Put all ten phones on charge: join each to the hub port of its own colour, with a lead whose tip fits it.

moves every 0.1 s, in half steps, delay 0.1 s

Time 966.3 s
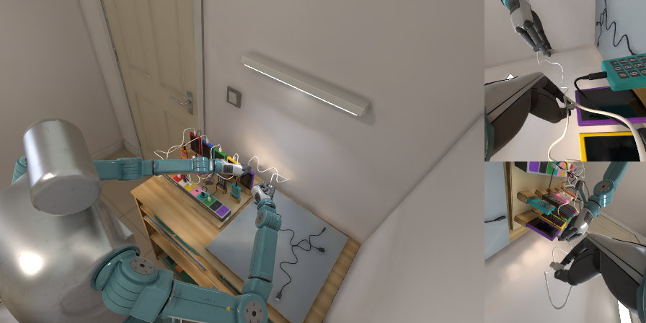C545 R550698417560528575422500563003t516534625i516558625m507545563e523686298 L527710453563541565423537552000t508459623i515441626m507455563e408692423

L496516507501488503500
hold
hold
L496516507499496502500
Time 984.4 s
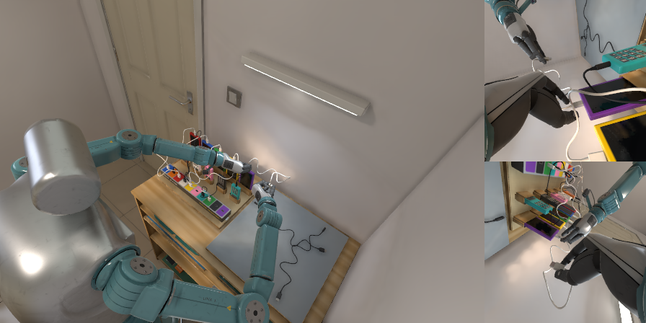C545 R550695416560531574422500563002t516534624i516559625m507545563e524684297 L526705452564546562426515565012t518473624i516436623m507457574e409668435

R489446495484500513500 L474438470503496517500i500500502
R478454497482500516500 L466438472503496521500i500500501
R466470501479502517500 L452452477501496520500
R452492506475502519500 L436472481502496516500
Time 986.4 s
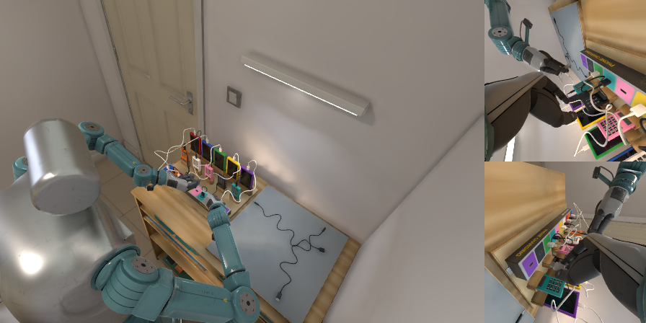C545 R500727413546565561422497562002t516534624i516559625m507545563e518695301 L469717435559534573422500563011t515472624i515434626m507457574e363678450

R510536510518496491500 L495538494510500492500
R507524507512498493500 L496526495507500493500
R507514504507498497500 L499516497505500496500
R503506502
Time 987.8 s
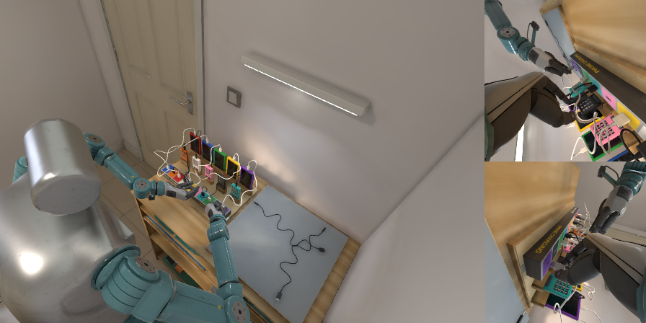C545 R502738415551550570420499560002t516534624i516559625m507545563e511703299 L468725433561523576422499563011t515472624i515434626m507457574e361688446

R501510498504500505500
R502508497504500508500
hold
hold
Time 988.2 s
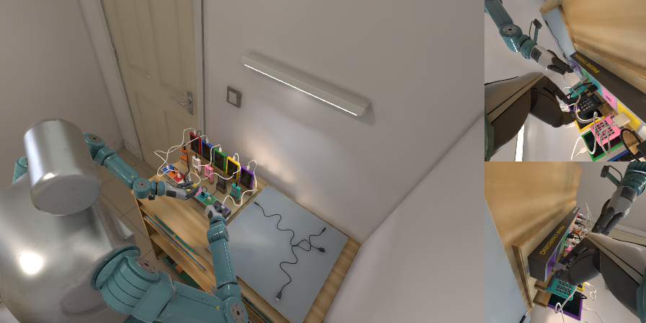C545 R503739415550550571420495560002t515535624i516559625m507545563e511703298 L468725433561523576422499563011t515472624i515434626m507457574e361688446

hold
hold
hold
R501506498501500503500
hold
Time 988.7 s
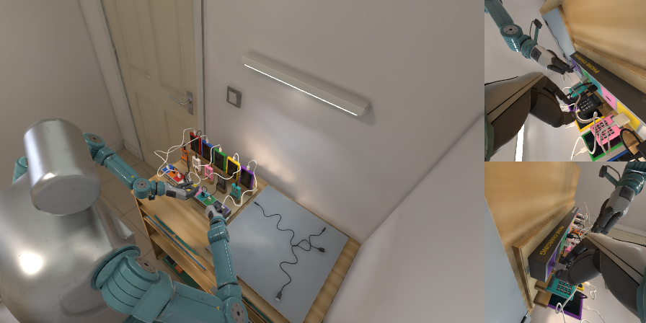C545 R503739415549550571420493560002t515535624i516559625m507545563e511703298 L468725433561523576422499563011t515472624i515434626m507457574e361688446

R501508498501502503500t505527489
R501510498
R501510498
hold
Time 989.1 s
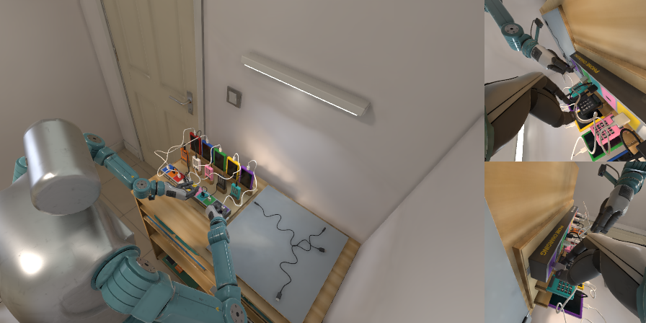C545 R503740415549550572420492560002t514535624i516559625m507545563e511704297 L468725433561523576422499563011t515472624i515434626m507457574e361688446

hold
R499510497497500498500
R499510497495500497500
R499512497495500497500
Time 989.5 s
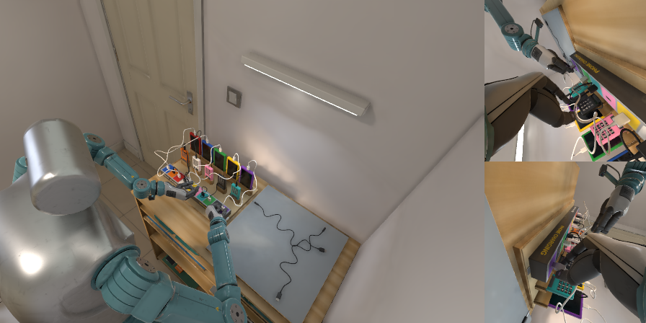C545 R503740415549550571420493560002t514535624i516559625m507545563e511704297 L468725433561523576422499563011t515472624i515434626m507457574e361688446

R499514497
hold
hold
Rt507527489
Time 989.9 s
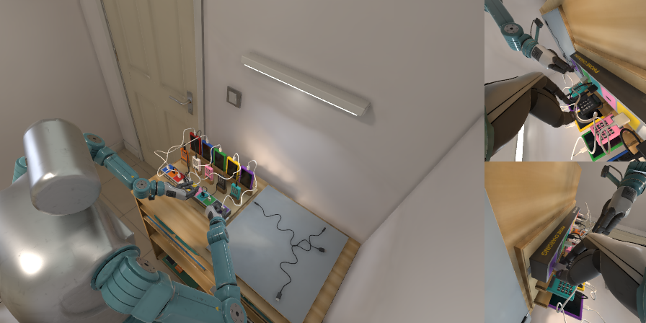C545 R503740415550550571420495560002t514535624i516559625m507545563e511704298 L468725433561523576422499563011t515472624i515434626m507457574e361688446

hold
R502512497496500499500t508530486i506472487
R502512497495500497500t508532484i506470485
R502512497492500494500t508533484i506469485
R501514496
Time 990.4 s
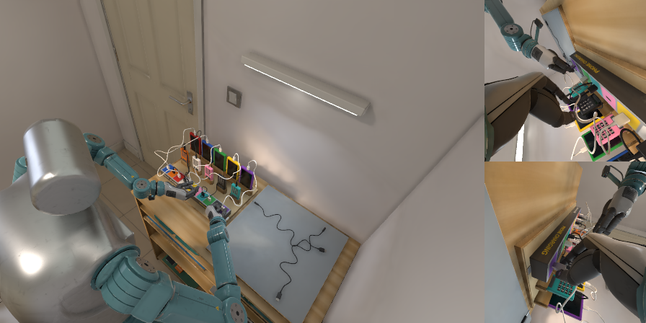C545 R503740415550550571420496560002t515535624i516560625m507545563e511704298 L468725433561523576422499563011t515472624i515434626m507457574e361688446

R499514494495500497500
Ri507468484
R502514497
hold
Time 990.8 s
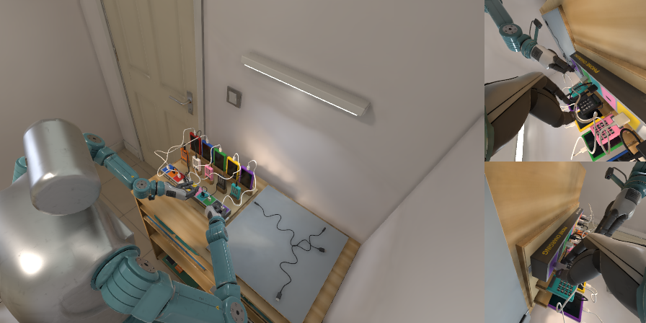C545 R502740415552549570420500560001t514536624i515560626m507545563e511704298 L468725433561523576422499563011t515472624i515434626m507457574e361688446

R502514497
hold
hold
R502516497499502504500
R503516495500502507500t509535482i508463480
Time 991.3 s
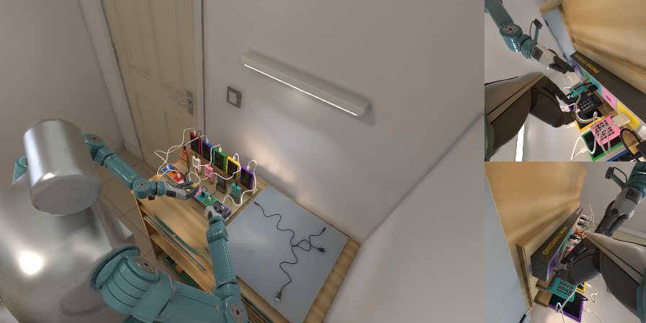C545 R503740415552549570420499560001t514536624i515560626m507545563e511704298 L468725433561523576422499563011t515472624i515434626m507457574e361688446

R502516494499500504500t509536481i508463479
R500518493498500503500i508462479
Rt509537480
R501518496
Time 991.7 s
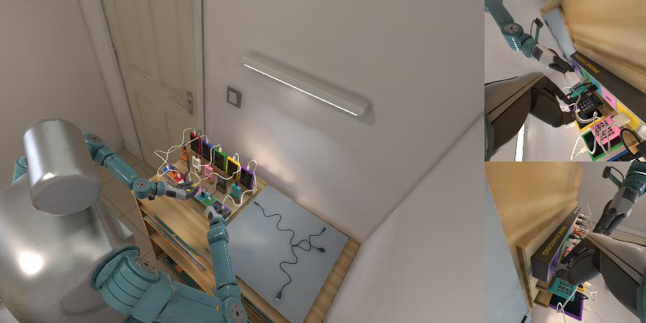C545 R503740415550549571420496560001t514536624i515560626m507545563e511704298 L468725433561523576422499563011t515472624i515434626m507457574e361688446

hold
R501518496497500501500
hold
hold
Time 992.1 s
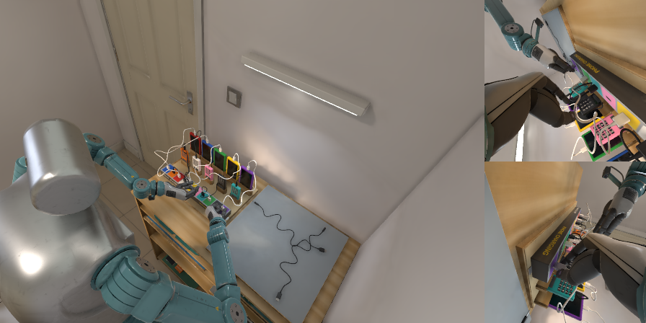C545 R503740415550549571420496559001t514537624i515560626m507545563e511704298 L468725433561523576422499563011t515472624i515434626m507457574e361688446

R503518495t511538479i509461477
Rt511539478i509460476
R502518494
R500520493496502502500
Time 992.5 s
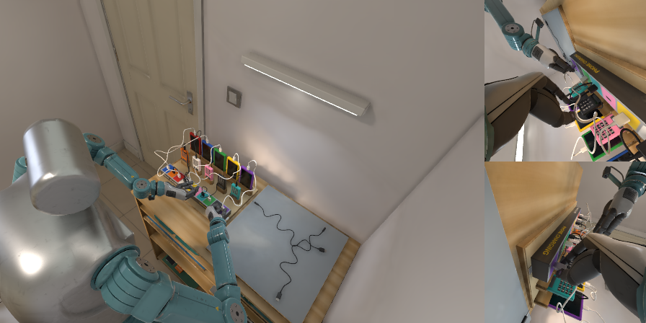C545 R503740415550549571420495559001t514537624i515560626m507545563e511704298 L468725433561523576422499563011t515472624i515434626m507457574e361688446

hold
hold
hold
R502520497t511540477i510459475
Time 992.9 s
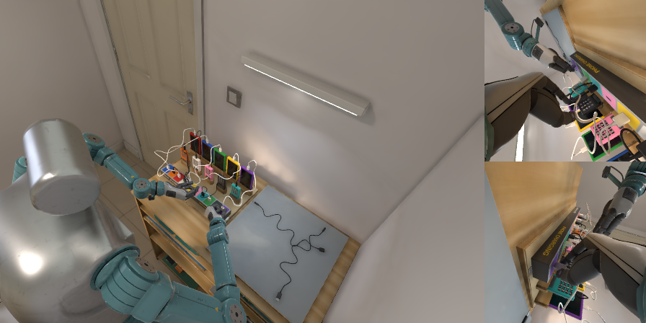C545 R503740415550549571420495560001t514537624i515560626m507545563e510704297 L468725433561523576422499563011t515472624i515434626m507457574e361688446

R504522498t511540476i510458474
R502524497
R500524493
R500524493t507540476i509457473
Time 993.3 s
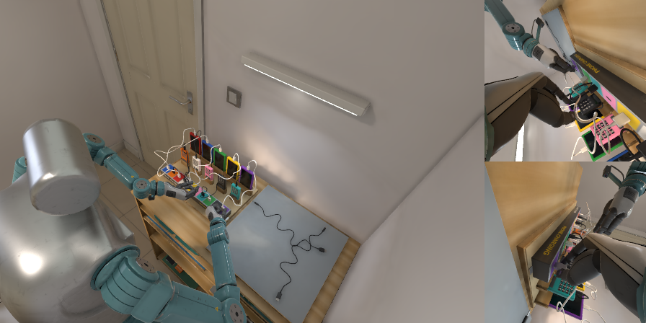C545 R503741415550549571420495560001t514537623i515561626m507545563e510704298 L468725433561523576422499563011t515472624i515434626m507457574e361688446

R502522497
hold
hold
hold
R501510498t504522491i504476490
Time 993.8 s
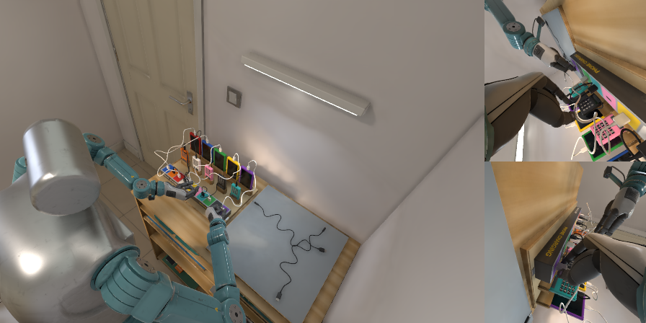C545 R503742414550549571420495560000t512537623i515561626m507545563e510705297 L468725433561523576422499563011t515472624i515434626m507457574e361688446

R500502500t501500500i500499500
Rt500499500i497501500
R498504499t499499500i494502500
R497492501499502497500t500499499i498501499
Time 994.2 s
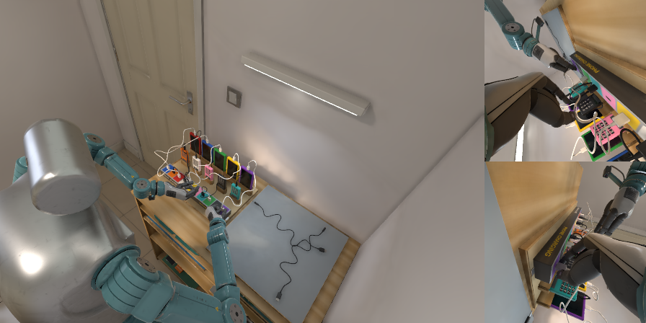C545 R503742414550550570420495560003t512535624i518563627m507545563e510705297 L468725433561523576422499563011t515472624i515434626m507457574e361688446

R496482502500504493500t501498499i499502499
R494478501501504491500t502493500i499505499m500499504
R494480498500504493500t503492501i499504500
R497488501501504496500t502494501i499501500m500499508
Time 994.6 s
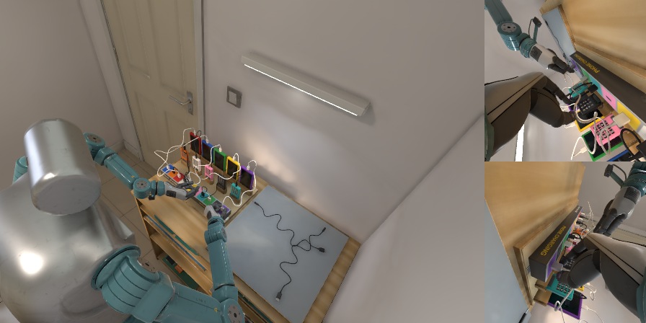C545 R502739415554548569421499562008t513532623i516565626m507545564e509706297 L468725433561523576422499563011t515472624i515434626m507457574e361688446

R500496500t501498501m500500505
Ri500498500m500501504
Rm500500502
Rm499500502
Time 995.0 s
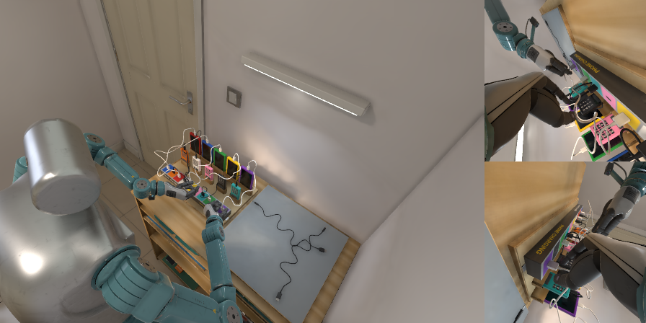C545 R502737414556547568423500563013t515527624i515567626m507544571e508707297 L468725433561523576422499563011t515472624i515434626m507457574e361688446

Rm499500502
Rm500500502
Rt501501500m500500502
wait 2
R497496498t500498500i500502500 L498496496499502502500t500503500i500497500
R493490493 L495492489496502502500
R488480485 L494484481494502505500
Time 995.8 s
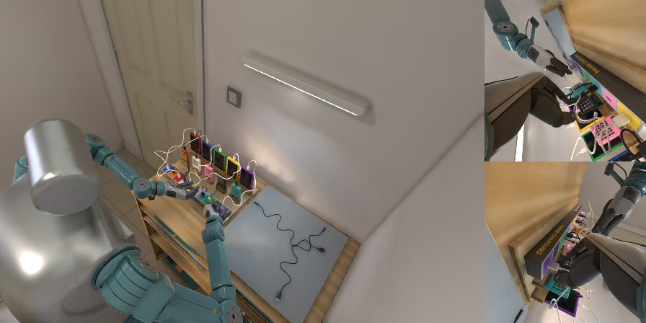C545 R502737414556547568422500563013t515527624i515566626m506544574e508707297 L468725433561524576422499563012t515472624i515434626m507457574e361688446

R485468480 L493476471492504509500
R487454477499500502500 L490468462488508511500t500501500
R491444474498502503500 L487464455487508513500
R501442470493504507500 L487460452485508514500e518456517
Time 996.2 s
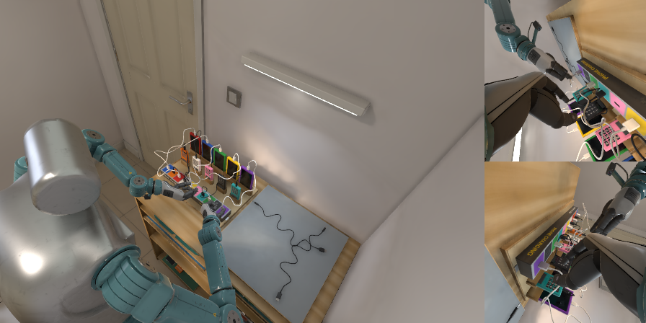C545 R499730410555548568422500563015t515526624i515568626m506544574e509706294 L466720427562532572425499566016t515475624i515432626m507457574e361683448

R514446466488506511500 L488460451485508514500e522454515
R526456458483506515500 L489460452485508514500e521456512
R532466449479508520500 L488460453485508514500e522458510
R535472444477510523500 L488460453485508514500e522456510
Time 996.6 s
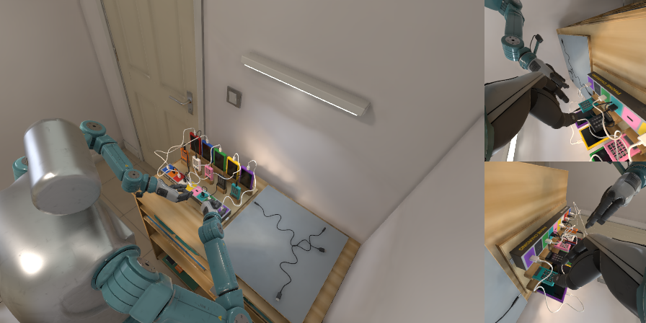C545 R501719402554557562425499566015t515526624i515568626m506544574e515697290 L464712416562545564429499570016t515475624i515432626m507457574e365674451

R536476447477510523500 L488462453485508512500e522456507
R534480453479508520500 L489466459488508511500e521460505
R527484460482508516500 L491474467489506509500
R519490472488506511500 L496482478493504507500
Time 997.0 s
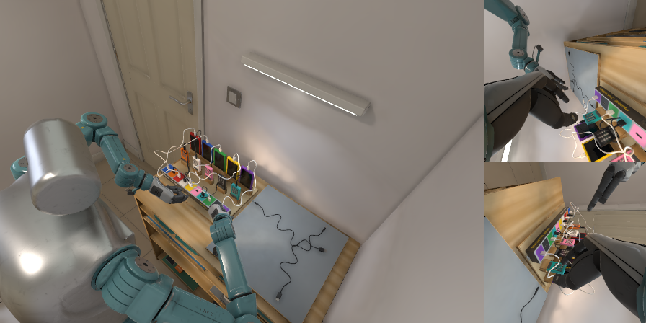C545 R508715391547574548430499571015t515526624i515568626m506544574e521684283 L461705406561557555433500574016t515475624i515432626m507457574e370665453

R511492483493504507500 L497488486495502504500
R507496493 L497494493
L498498499499500502500
hold
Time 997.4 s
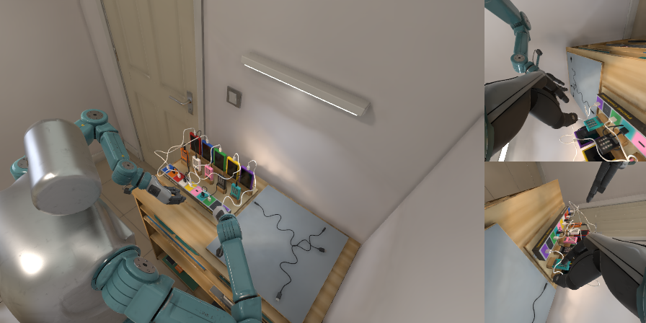C545 R511713386544580541432499573015t515526624i515568626m506544574e522679280 L460702403560561552435500576016t515475624i515432626m507457574e372662453

hold
Ri500501500
Rt500496501i499506501
Rt500484502i499518502
Rt500472501i500529500
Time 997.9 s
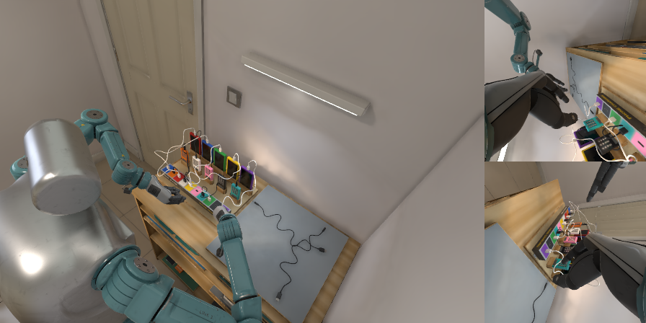C545 R511713386544580541432499573019t515523625i515572627m506544574e522679280 L460702403560562551435500576016t515475624i515432626m507457574e372662453

Rt500469498i501530497
Rt500477496
hold
hold
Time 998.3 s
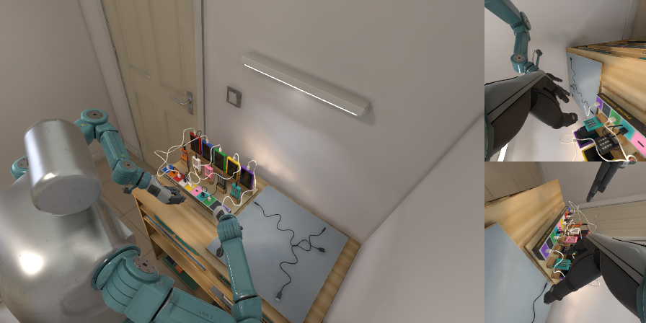C545 R511713386544580541432499573068t515491624i515603625m506544574e522679280 L460702403560562551435500576016t515475624i515432626m507457574e372662453

hold
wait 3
R499502497 B500499502
R498502496500502500500 B500497505
R499500494500504500500 B500494508
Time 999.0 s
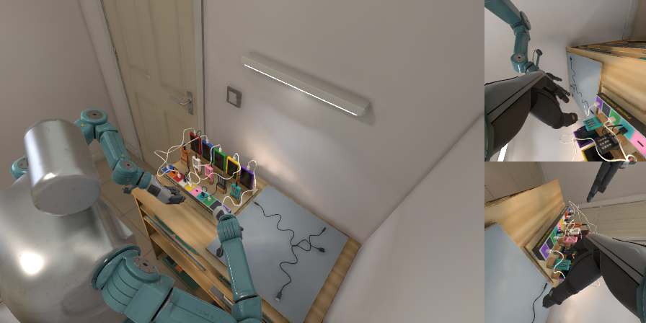C545 R511713386544580542432499573071t515488623i516603625m506544574e522679280 L460702403559562552434500575016t515475624i515432626m507457574e372662453

R497500493500504500500 B499492511
R497500490500506500500 B499490514
R495500489500508500500 B499488517
R495500489500508500500 B499487519
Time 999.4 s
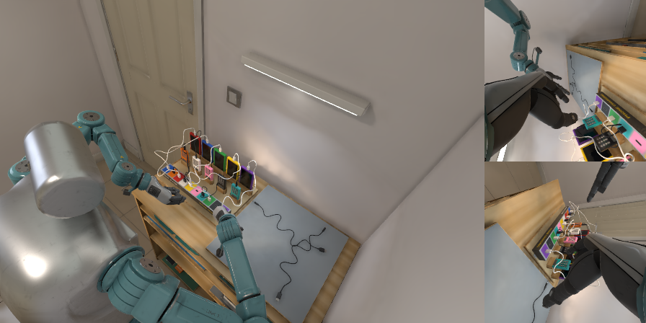C545 R511713386544580541432499573071t515488623i516604624m506544574e526679281 L460702402557562554431500573016t515475624i515432626m507457574e370662450

R494500488499508502500 B499486521
R493500487499508502500 B500486521
R493500487500508500500 B500486521
R495500488500508500500 B499486521
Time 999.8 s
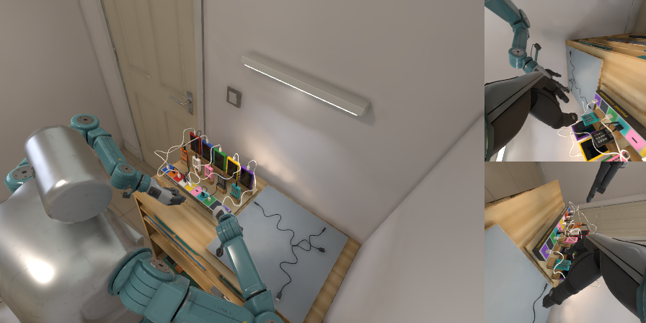C545 R511713386544580541432499573071t515488623i516604624m506544574e535679284 L460702402553562558426500568016t515475624i515432626m507457574e366662442

R495500488500508500500 B499486520
R497500489500508500500 B499487518
R497500492500506500500 B499489516
R496500493500506500500 B499491514
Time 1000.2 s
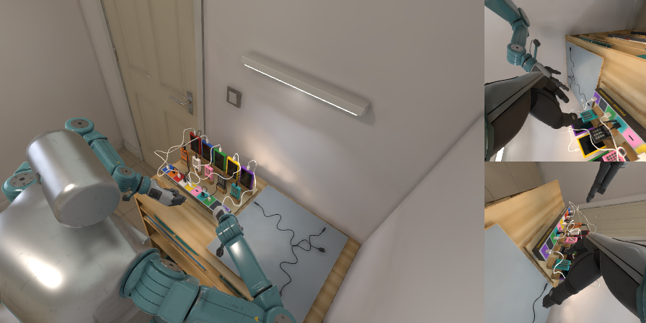C545 R511713386544580541432499573071t515488623i516604624m506544574e540679286 L460702402550562561423500564016t515475624i515432626m507457574e365662438

R496500493 L500500500 B500493511
R497500494500502500500 B500495508
R499500499499502499500
R500500500
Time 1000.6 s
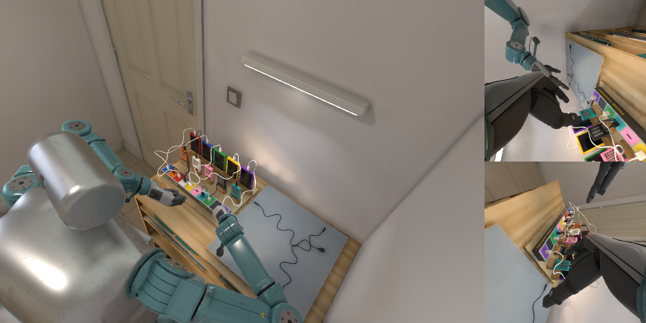C545 R510713387544580542431500573071t515488623i516604624m506544574e543679289 L460702402548562562421500561016t515475624i515432626m507457574e364662434

hold
hold
hold
hold
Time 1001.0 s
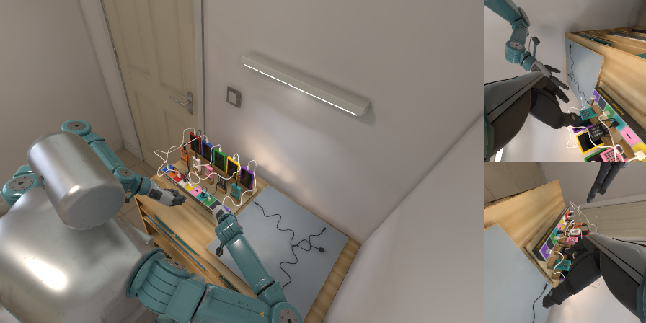C545 R510713387544580541432500573071t515488623i516604624m506544574e543679289 L460702402548562562421500562016t515475624i515432626m507457574e363662434

R503500503500502503500t500508502i499496501
R506502509500506506500t500514502i499491501
R511506514500512508500t501515500i500488500 L500500500500502500500
R517506520500516514500t500512495i500493499
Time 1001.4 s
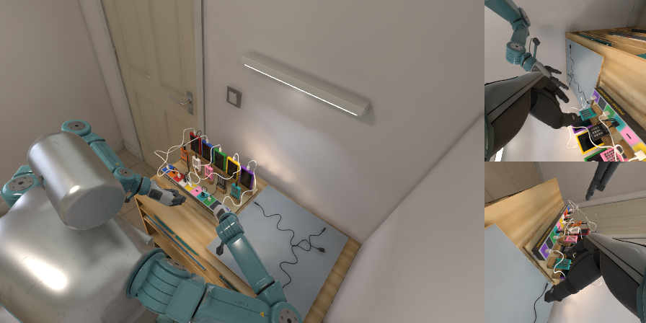C545 R512714388543582539435498576053t515500625i515593627m506544574e543680290 L460702402549562562421500562016t515475624i515432626m507457574e363662434

R522508526500520520500t500510490i500496497 L501500501500504500500
R525510531500524523500t500511484i500494490 L501500501500504500500
R528512534500528523500t501510486i501489482 L500500503500504500500
R531512534500528523500t501512492i501490485 L500500500500504500500
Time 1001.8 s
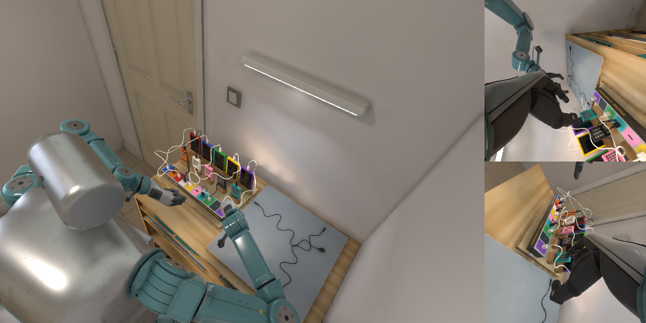C545 R516716393536587533448490585036t516513612i515584620m506544574e542683292 L460702402550562561423500564016t515475624i515432626m507457574e363662434

R531512534501528524500t501510497i501491492 L500500500500504500500
R530512533500528525500t500505499i501491498 L500500500500504500500
R530512533498528524500i501494499 L500500500500504500500
R528510534500528523500i501496500 L500500503500504500500
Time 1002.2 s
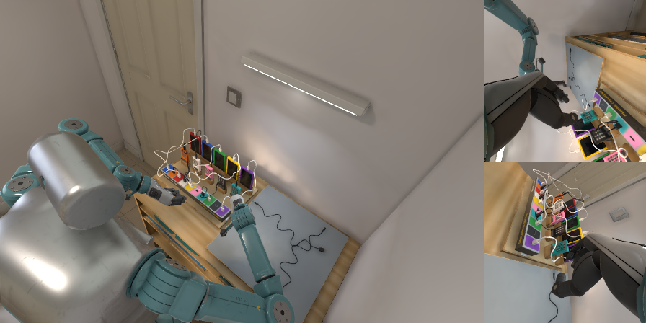C545 R522719400526593526469483594019t517523606i517571608m506544574e541688297 L460702402552562559425500566016t515475624i515432626m507457574e361661434

R531512534501528524500i500498500 L501500501500504500500
R531512534501528524500t501502500 L500500500500504500500
R530512533500528523500t500501500i500498499 L500502500500504500500
R530512533500528523500t501506499i501493498m500500497 L500500500500504500500
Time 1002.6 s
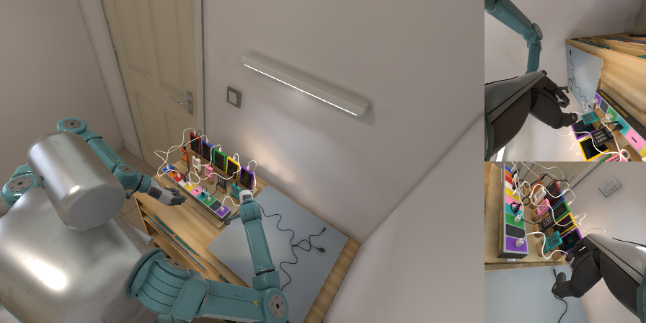C545 R528721407514597521493479598017t517524606i517569608m506544574e538693303 L460702402554562558427500568016t515475624i515432626m507457574e360660434

R530514533500528525500t500501500i500499500m500499500 L501500501500504500500
R531514531500528525500i499502501m500500501 L501500501500504500500
R532512533500528523500i499504501 L501500501500504500500
R530512533500528523500i500502500 L499500501500504500500
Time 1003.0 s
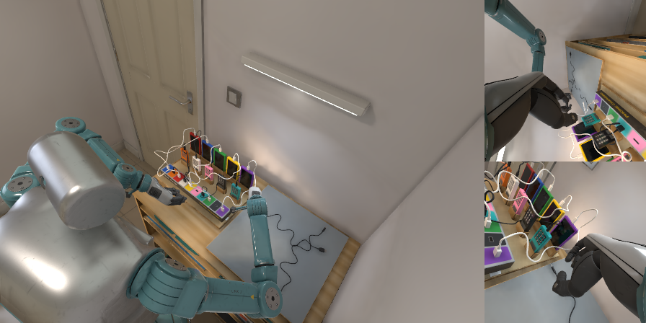C545 R534724414500598519517481597015t517526606i517567608m506543574e536696310 L460702402555562556429500570016t515475624i515432626m507457574e359659434

R530514533500528523500 L499500501500506500500
R531512531500528523500
R531512531501528524500 L501500501500504500500
R531514531501528524500 L501500501500504500500
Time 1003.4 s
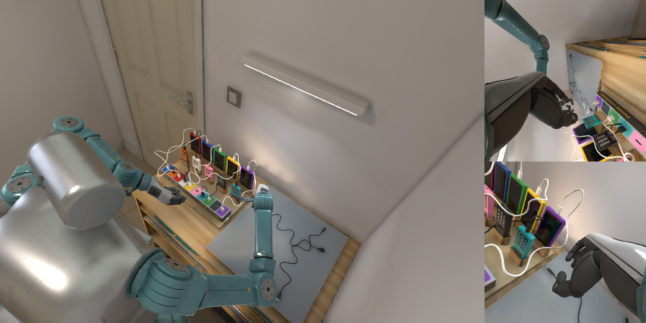C545 R540727421486597520539486591016t517525606i517569607m506544574e533699317 L460702402557561554431500573016t515475624i515432626m507457574e358658434

R531516531500528523500 L500500500500504500500
R530518530500528523500 L500500500500504500500
R525526526500524520500 L500500500500504500500
R524538519498518516500
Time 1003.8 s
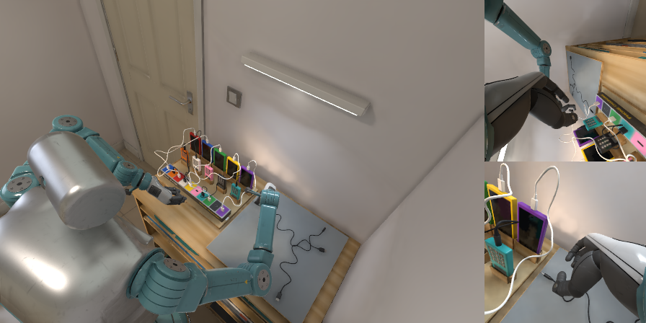C545 R546731428474593524558495581016t517525606i517569607m506544574e530700325 L461702403559561553433500575016t515475624i515432626m507457574e358657434

R518550510500514511500 L501500501500502500500
R514562503501508507500
R510564499500504503500
R506556497
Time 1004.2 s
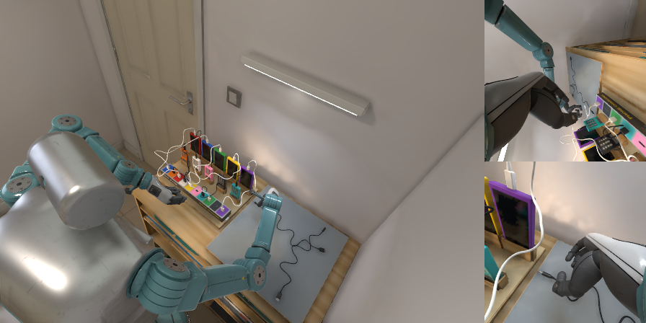C545 R549742430469591527565500576016t517525606i517569607m506544574e527701329 L461702403559561552434500575016t515475624i515432626m507457574e357657434

R504542496
R503528497
R501514499
hold
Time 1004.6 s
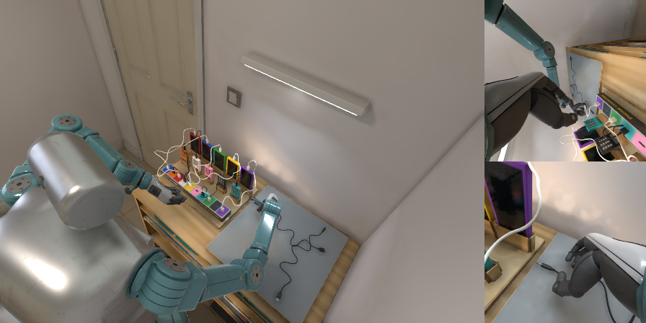C545 R550750429469591526565500576016t517525606i517569607m506544574e524703330 L461702403559561552434500575016t515475624i515432626m507457574e357657434

hold
R500498500
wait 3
R494502506t501501500
R484506513501498499500t501506498i501494498m500500498
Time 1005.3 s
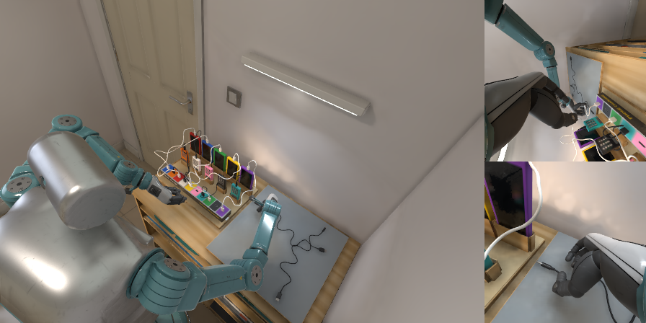C545 R550750429469591527566500576016t517525606i517569607m506544574e524703330 L461702403559561552434500575016t515475624i515432626m507457574e357657434

R474512520501494499500t500502500i500498500m500500499
R470518521500494500500t500505499i500496499
R476520518500496500500t501512496i502489495m500500498
R484520510t500499500i500499500m500500501
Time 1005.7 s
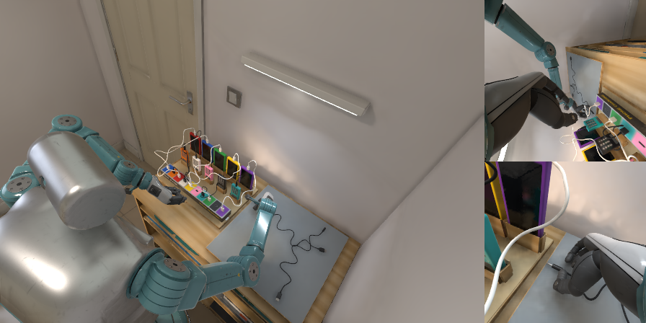C545 R545753433468591526563500578009t517530605i518564606m506544573e522704332 L461702403559561552434500575016t515475624i515432626m507457574e357657434

R493516504t501504499i501494499m500500499
R497512503t500493503i499506504m500500502
hold
Ri499505502
